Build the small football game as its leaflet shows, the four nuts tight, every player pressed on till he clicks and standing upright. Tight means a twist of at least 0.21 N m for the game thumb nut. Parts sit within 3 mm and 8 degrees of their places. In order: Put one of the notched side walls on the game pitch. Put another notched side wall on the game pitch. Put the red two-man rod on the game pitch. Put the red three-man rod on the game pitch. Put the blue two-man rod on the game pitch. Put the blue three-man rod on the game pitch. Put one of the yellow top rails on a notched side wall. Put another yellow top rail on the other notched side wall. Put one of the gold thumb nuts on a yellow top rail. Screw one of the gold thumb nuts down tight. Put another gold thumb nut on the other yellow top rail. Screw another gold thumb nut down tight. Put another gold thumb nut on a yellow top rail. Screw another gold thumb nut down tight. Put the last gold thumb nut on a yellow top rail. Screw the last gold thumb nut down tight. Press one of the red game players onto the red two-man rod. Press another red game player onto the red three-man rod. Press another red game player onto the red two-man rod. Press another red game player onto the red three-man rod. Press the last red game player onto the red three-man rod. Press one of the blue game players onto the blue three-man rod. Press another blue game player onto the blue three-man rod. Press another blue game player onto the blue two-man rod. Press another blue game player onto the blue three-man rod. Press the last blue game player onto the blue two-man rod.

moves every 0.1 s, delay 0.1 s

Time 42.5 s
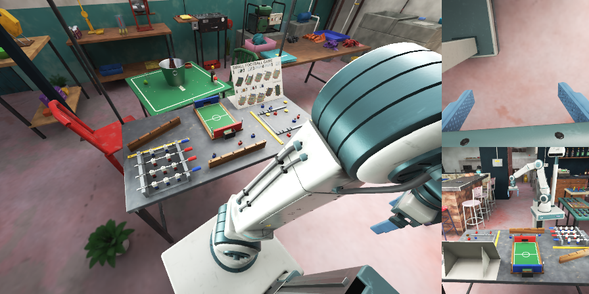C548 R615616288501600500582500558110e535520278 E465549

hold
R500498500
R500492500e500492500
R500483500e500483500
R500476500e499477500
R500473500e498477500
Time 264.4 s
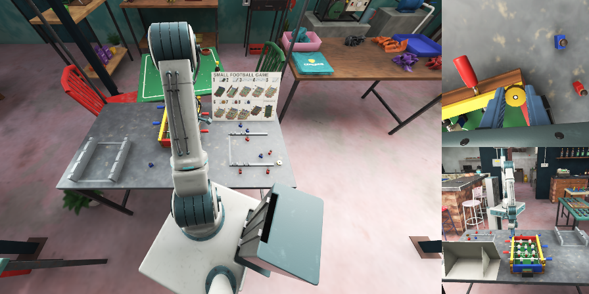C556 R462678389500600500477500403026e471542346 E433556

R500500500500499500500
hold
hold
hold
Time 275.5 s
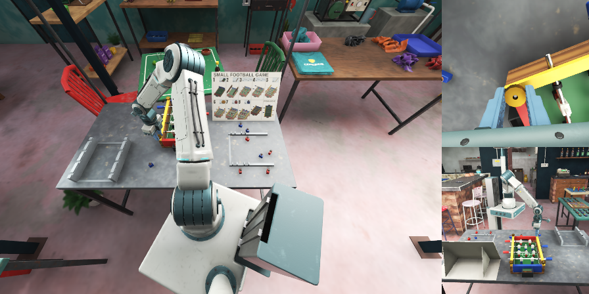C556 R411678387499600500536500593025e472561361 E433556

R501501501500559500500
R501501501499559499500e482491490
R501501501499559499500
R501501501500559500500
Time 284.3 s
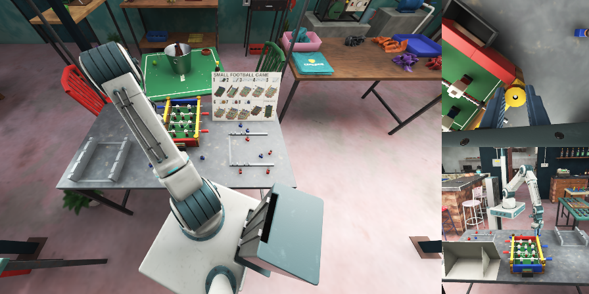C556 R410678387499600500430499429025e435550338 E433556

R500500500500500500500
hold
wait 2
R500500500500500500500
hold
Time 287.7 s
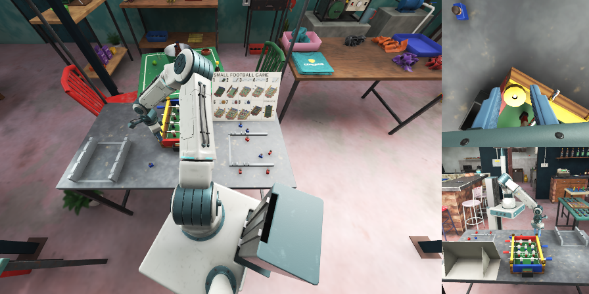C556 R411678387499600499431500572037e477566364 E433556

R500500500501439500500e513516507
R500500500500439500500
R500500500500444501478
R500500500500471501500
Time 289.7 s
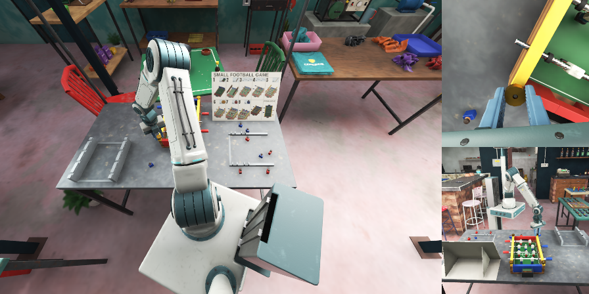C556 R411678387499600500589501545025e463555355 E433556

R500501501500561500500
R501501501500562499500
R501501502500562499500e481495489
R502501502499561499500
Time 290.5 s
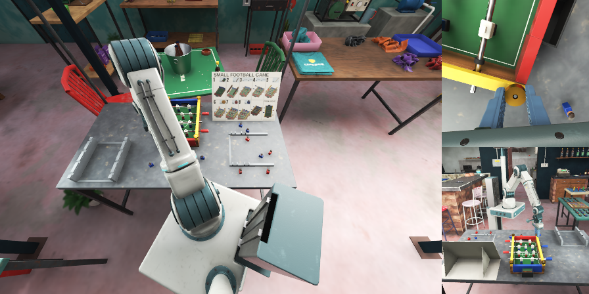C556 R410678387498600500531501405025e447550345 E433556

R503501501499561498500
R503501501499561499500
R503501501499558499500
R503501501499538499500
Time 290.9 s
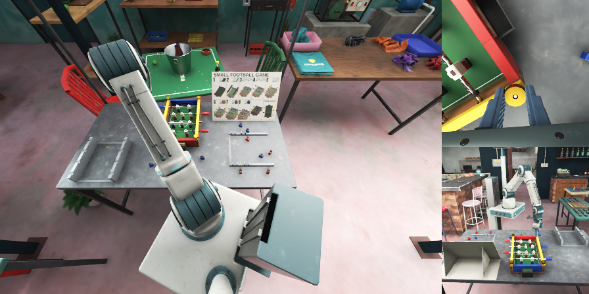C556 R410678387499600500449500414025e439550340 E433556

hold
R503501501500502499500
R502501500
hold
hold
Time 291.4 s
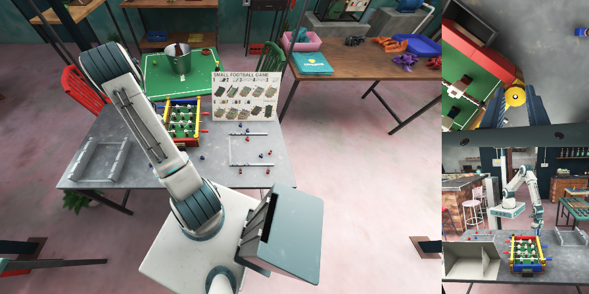C556 R410678387499600500430499429025e435550338 E433556

R500500500500500500500
hold
hold
hold
R500500500500500500500
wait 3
R501500500500490499512
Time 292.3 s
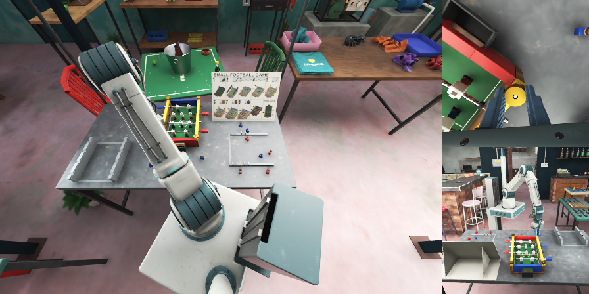C556 R410678387499600500429499429025e435550338 E433556

R502501501500478499500
R502501501500461500500
R502501501500448500500
R502501500501440500500e520499513
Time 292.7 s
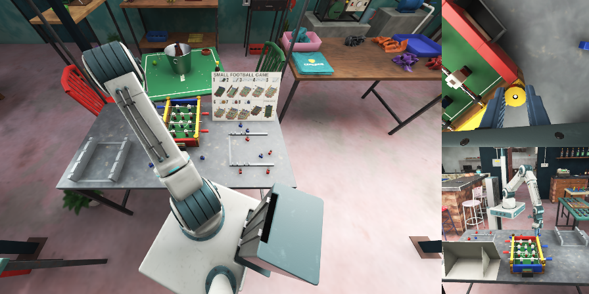C556 R410678387500600500452500412030e437550340 E433556

R500500499501438500500
R500499500501438501500
R499500500500439500500
R500500500500439500500e522504513
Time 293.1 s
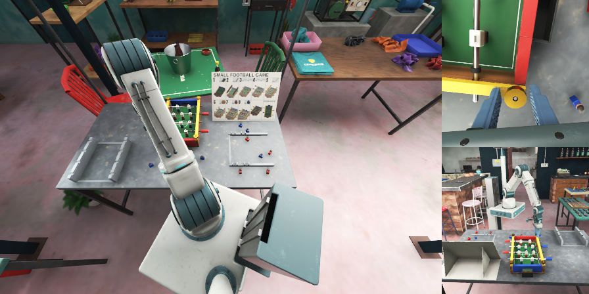C556 R411679387500600501534501406037e445550344 E433556

R499500500500439500500
R500500500500439501500
R499500500500439501500
R500500500501438501500e523507514
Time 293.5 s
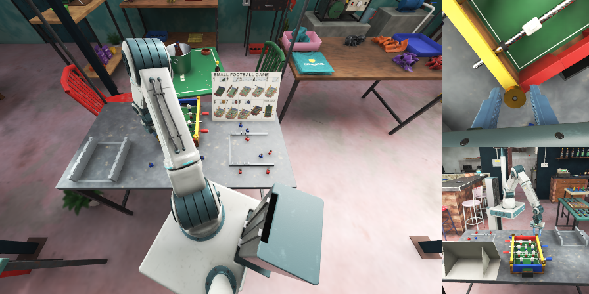C556 R411678387499600501593501465037e453551349 E433556

R500500500501438500500
R500500499500439500500
R499500499500439500500e522512514
R500500500500439500500
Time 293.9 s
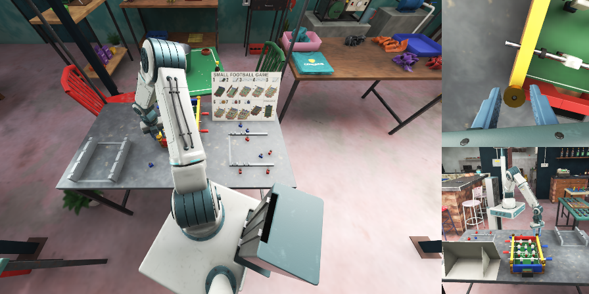C556 R410678387498600501588501548037e462554354 E433556

R501500500501439501500
R500500500501439501500
R499500499501438500500e520515512
R500500500500438500500
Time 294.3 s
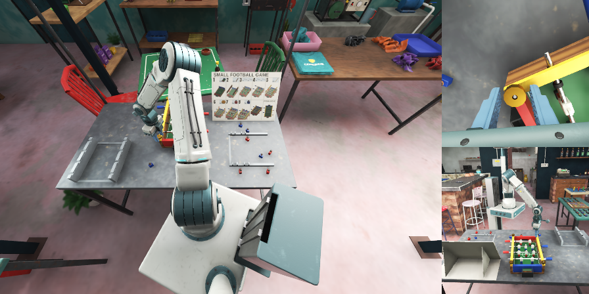C556 R411679387498600500521500598037e470559359 E433556

R500500500500439500500
R500500500501439500500
R499500499501438500500e515516508
R500500500500438500500
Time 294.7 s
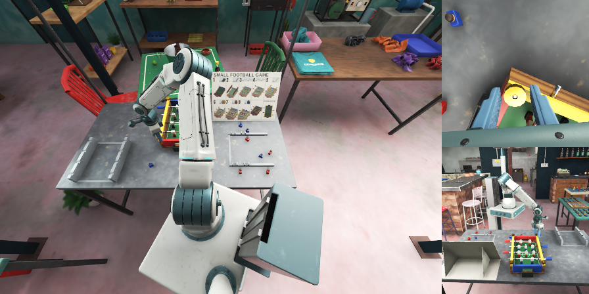C556 R411679387499600499439500580037e477566364 E433556

R500500501500439501500
R500500500501439501500e512515507
R500500499501444500478
R500500500500471500500
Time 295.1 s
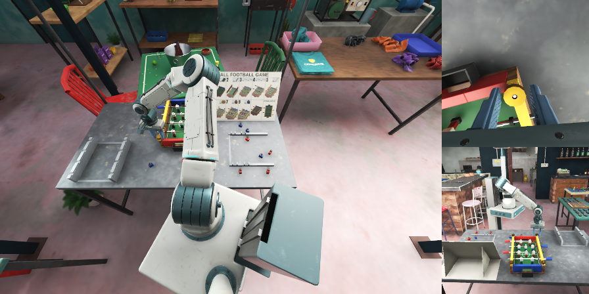C556 R411678387499600499400499506037e483572367 E433556

R500500500500503500500
R500500500500534500500e496493497
R500500500500552500500
R500500500499560500500
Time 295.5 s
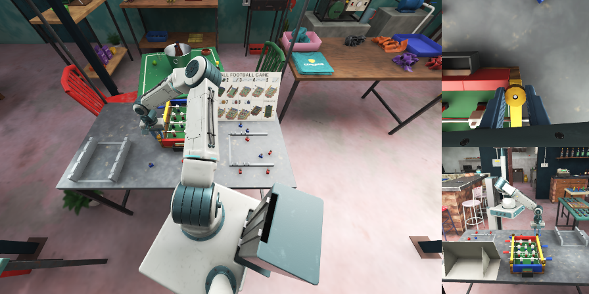C556 R411679387499600499400499498025e483573367 E433556

R500500500499562500500e488485493
R500500500499562500500
R500500500499562500500e486486492
R500500500499561499500
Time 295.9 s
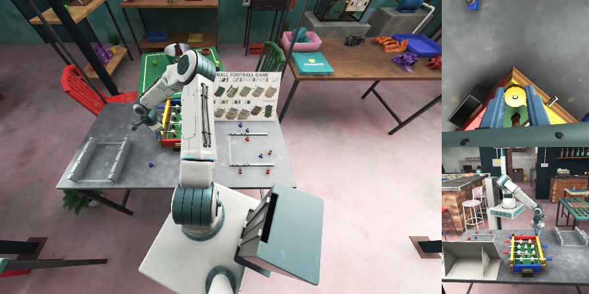C556 R411679387498600499433499574025e478566364 E433556

R500500500499561499500e483487491
R500501500499562499500
R500501500499562500500
R500501500499562500500e481488490
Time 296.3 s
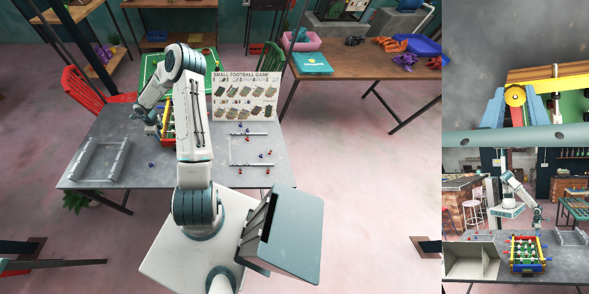C556 R410678387498600500512500599025e471560360 E433556

R500501500499562499500
R500501501498562500500
R500501501499561500500
R500501501499561500500e481492489
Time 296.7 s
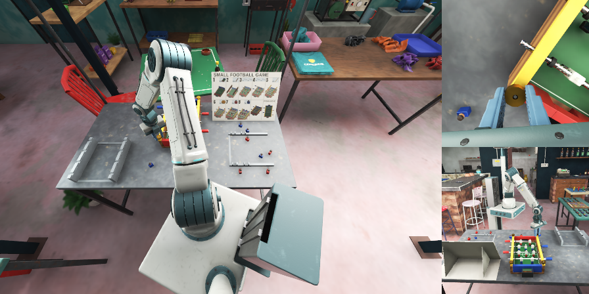C556 R410679387498600501584501555025e463555355 E433556

R501501501499561500500
R501501501499562500500
R501501501499562499500
R502501501499562499500e480496489
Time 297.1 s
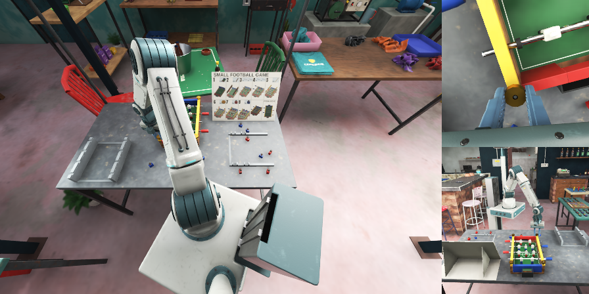C556 R410679387498600501596502472025e455552350 E433556

R502501501499561499500
R502501501499561499500
R502501501499562499500
R502501501499562499500e481500488
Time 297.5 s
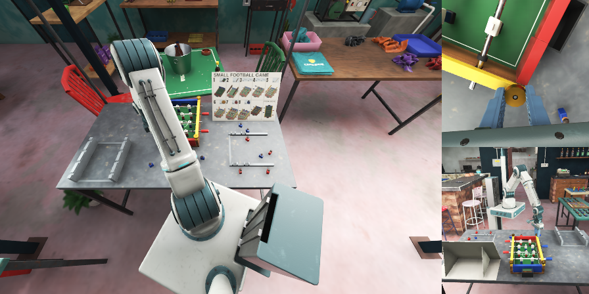C556 R410679387499600501542501409025e446550345 E433556

R502501501499562499500
R502500501499561499500
R502501501499557499500
R502500501499537499500
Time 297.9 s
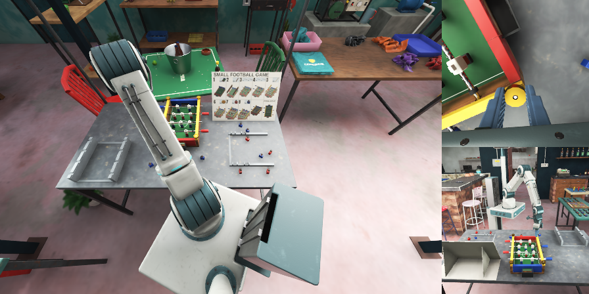C556 R410678387499600500458500409025e438550340 E433556

R502500501499516499500
hold
hold
R500500500500500500500
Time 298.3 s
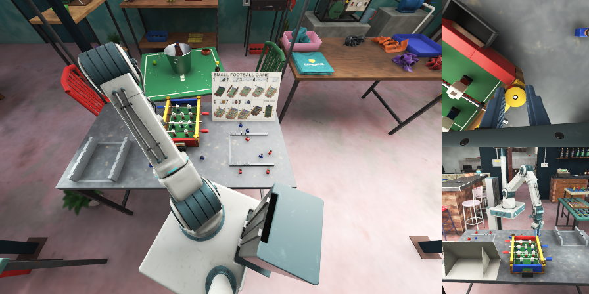C556 R410679387499600500430499429025e435550338 E433556

hold
hold
hold
R500500500500500500500
hold
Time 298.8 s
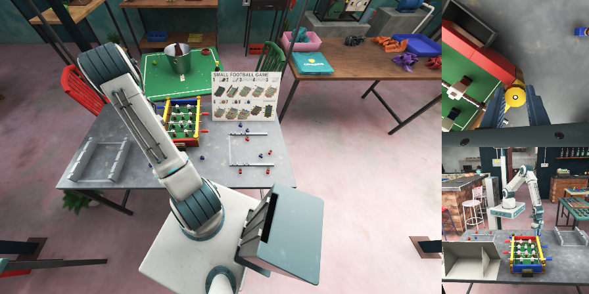C556 R410679387499600500429499429025e434550338 E433556

hold
hold
R500500500500497500512
R501500501500489500500
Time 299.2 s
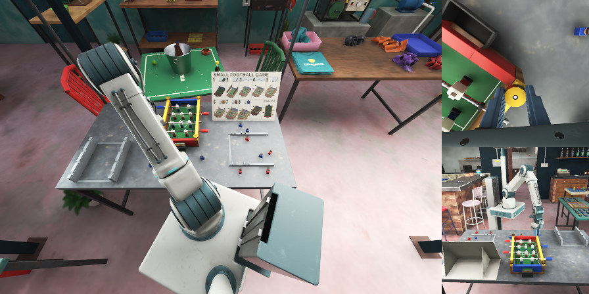C556 R410679387499600500429499430026e434550338 E433556

R502500501500479499500
R502500500500463500500
R501500499500448500500
R500500499500440501500e521499513
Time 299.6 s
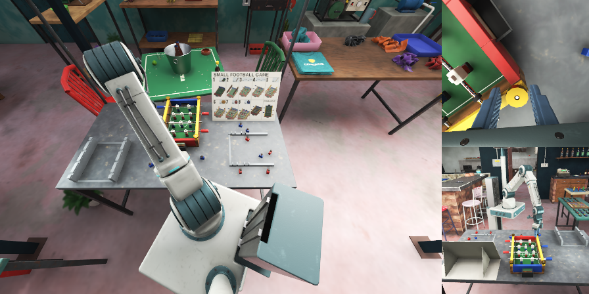C556 R411679387500600500460500408037e437550339 E433556

R500500500500439501500
R500500500500440501500
R500500500501439500500e521502513
R499500499501439500500
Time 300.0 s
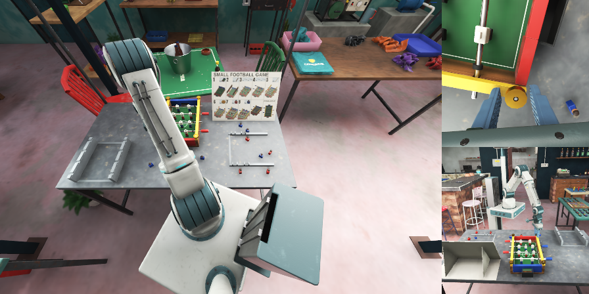C556 R411678387499600500543500410037e444550344 E433556

R500500500500439501500
R500500500500440501500
R500500500500440500500
R499500500500439500500e521507514
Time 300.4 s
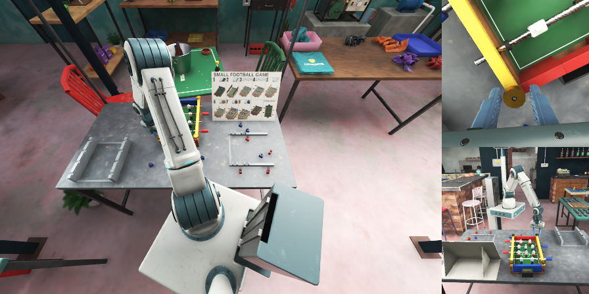C556 R411678387499600501596501473037e453551349 E433556

R499500500500439500500
R500500500500439501500
R500500499500439501500e522511513
R500500499500439501500
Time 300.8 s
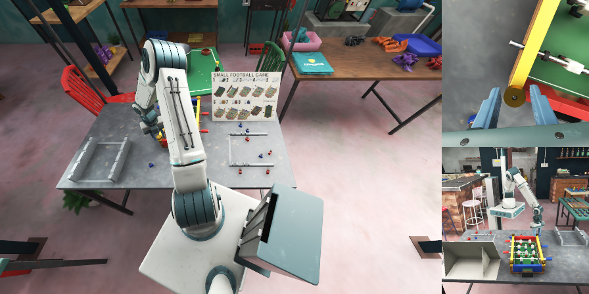C556 R411679387499600500583501555037e461554354 E433556

R500500500500440500500
R500500500501440500500e519514512
R499500500501439501500
R500500500500439501500
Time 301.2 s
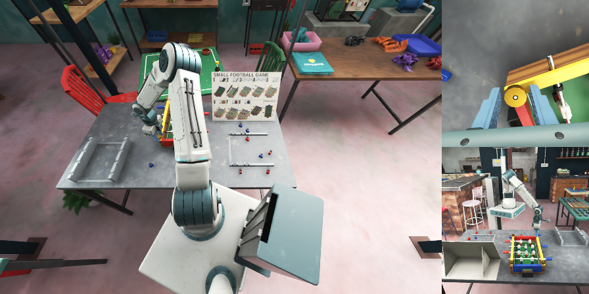C556 R411679387499600500513500599037e470559359 E433556

R500500500500439500500
R500500500501439500500e516516509
R500500500501444501478
R500500500500472501500
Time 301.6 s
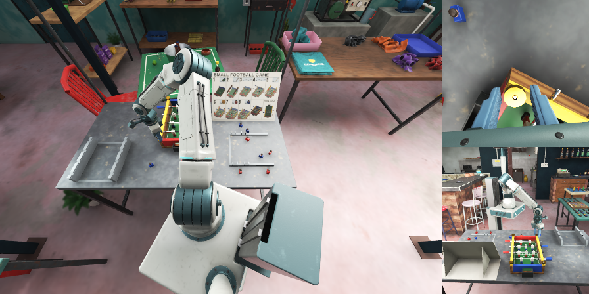C556 R411678387499600500434500575037e477565363 E433556

R500500500500504500500
R500500499500533499500
R500500499499550499500e487488494
R500501500499558499500
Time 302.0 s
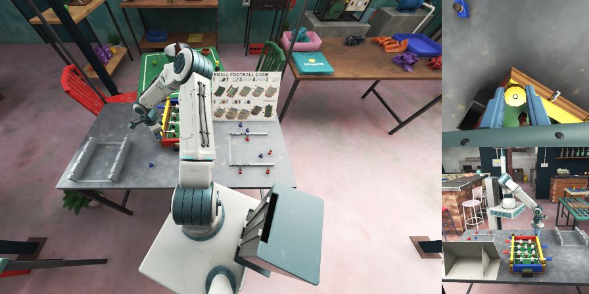C556 R411678387499600500444500583025e477565363 E433556

R500501500499560499500
R500501500499560499500e483488490
R500501500499559499500
R500501500499559499500
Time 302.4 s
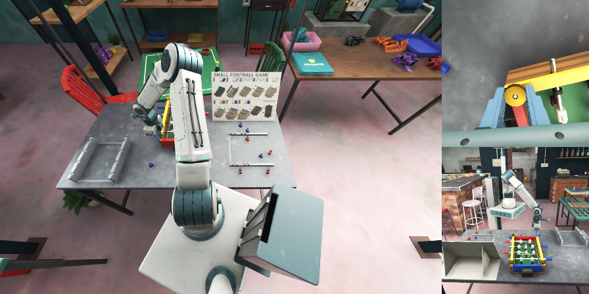C556 R411678387498600500524501597025e470560360 E433556

R500501501499560499500e481490490
R500501501499560499500
R500501501500557500500
R500501501500546500500
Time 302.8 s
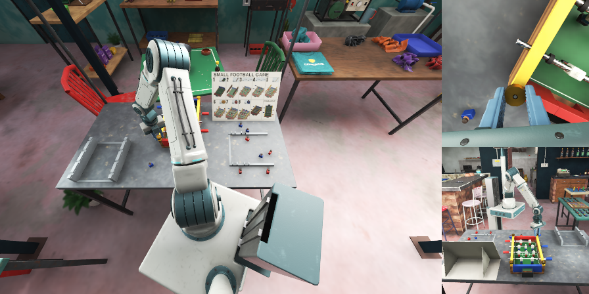C556 R410678387499600500588501548025e463555355 E433556

R500501501500535500500e490496495
R501501502500528499500
R501501502500527499500
R501501502500527500500
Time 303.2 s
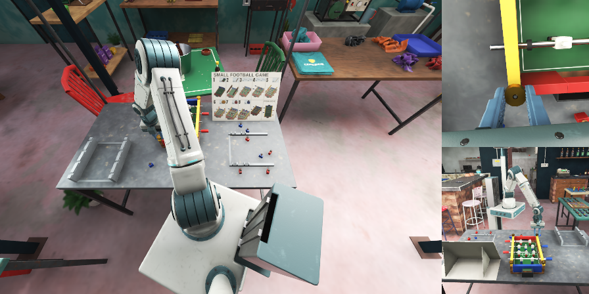C556 R410679387499600500600501501025e458553352 E433556

R501501502500527500500
R501501502500526499500
R501501502500526499500
R502501502500526500500
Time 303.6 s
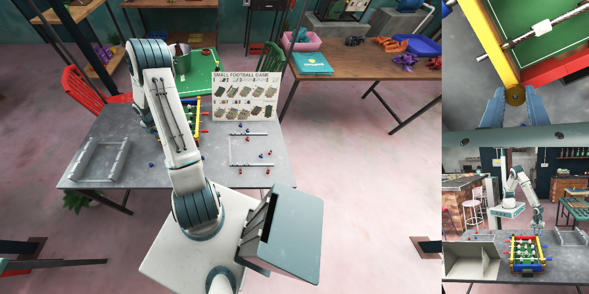C556 R410679387499600501593501464025e453552350 E433556

R502501502500527500500
R502501502500527499500e494499496
R502501502500527499500
R502501502500526499500
